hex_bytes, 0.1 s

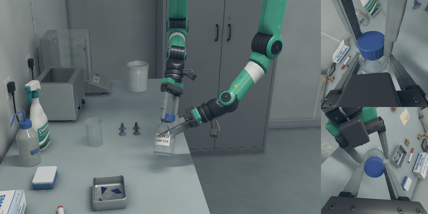R 30 550 1197, -13 79 -59, -67 -51 -54, 46. L 22 594 1164, -88 48 -6, 28 60 75, 69. Base. Camera 718, 0 39 92, 100 -1 0

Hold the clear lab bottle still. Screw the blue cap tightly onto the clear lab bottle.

80080580180F8038008E0800800800800800800425800800800
